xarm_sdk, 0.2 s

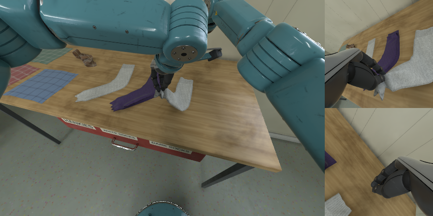R 792 -156 951, 0 1 -100, 100 -3 0, 0, tips 14 44 124, 22 51 125, 3 50 125. L 516 0 950, 0 0 -100, -88 -47 0, 0, tips 17 -49 121, 22 -58 126, 3 -50 123. Base. Head 0 50. Camera 210 0 1211, 64 0 -77, 0 -100 0
right.set_servo_cartesian([791.5, -156.0, 950.6, -179.9, -0.3, 88.2])
right.set_gripper_position(0)
right.move_thumb(13.5, 43.7, 123.5)
right.move_index(21.9, 50.9, 125.4)
right.move_middle(3.4, 49.8, 124.8)
left.set_servo_cartesian([516.0, -0.2, 949.9, 179.8, -0.1, -61.8])
left.set_gripper_position(0)
left.move_thumb(16.5, -48.9, 120.9)
left.move_index(22.4, -58.1, 126.3)
left.move_middle(3.1, -50.5, 122.9)
base.move(0.0, 0.0, 0.0)
head.move(0.1, 50.0)

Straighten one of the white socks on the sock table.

right.set_servo_cartesian([790.1, -156.2, 961.9, -180.0, 0.2, 88.2])
right.set_gripper_position(1)
right.move_thumb(14.5, 46.1, 122.6)
right.move_index(21.8, 49.2, 124.5)
right.move_middle(3.4, 50.1, 124.8)
left.set_servo_cartesian([516.1, -0.5, 961.5, 179.7, 0.0, -61.7])
left.move_thumb(20.2, -75.3, 105.1)
left.move_index(18.9, -30.1, 112.4)
left.move_middle(4.8, -43.7, 119.2)
base.move(0.1, 0.3, 0.0)
